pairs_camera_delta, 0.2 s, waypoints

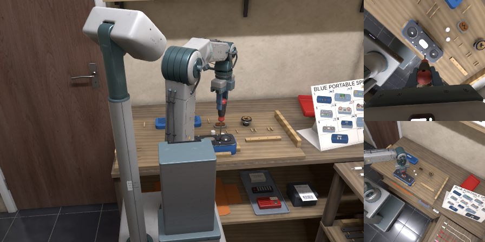R 164 -65 1234, 2 88 47, 60 -39 70, 31. Base. Camera 820, -2 -87 -49

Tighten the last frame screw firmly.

position x=-2 y=-9 z=-3 rotation rx=-0.7 ry=-23.6 rz=-13.3 grip=-31 | base forward=+0 left=+0 turn_left=+0.0
